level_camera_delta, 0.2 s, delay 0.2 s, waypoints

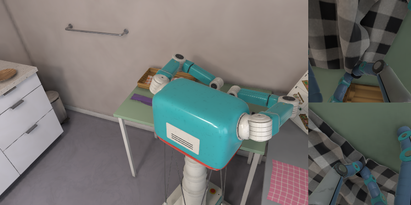R 405 1074 1124, 4 100 5, -82 0 58, 0, tips 0 -3 123, 75 0 122, 0 8 124, -75 0 122. L 301 1069 1197, -6 100 -6, 61 -1 -79, 0, tips 0 -5 113, 99 0 106, 0 -17 119, -96 0 108. Base. Camera 1095, -6 62 78, 100 9 0

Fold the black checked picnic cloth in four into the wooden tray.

R500500500500500500500t500522484i501500500m500468475r500500500 L498501496499499501500t500497498i499500501m500510495r500500500 B500500499
